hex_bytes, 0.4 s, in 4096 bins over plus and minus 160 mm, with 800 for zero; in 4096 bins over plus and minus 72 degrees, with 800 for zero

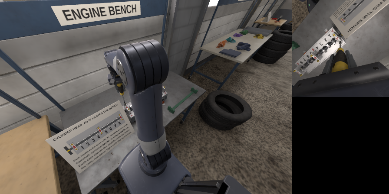R -165 452 472, 0 100 0, -96 0 -27, 33. Base. Head -40 48. Camera 778, 0 74 67, 100 0 0

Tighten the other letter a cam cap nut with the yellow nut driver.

8018097FF7FE801AC2FFF800800800800800
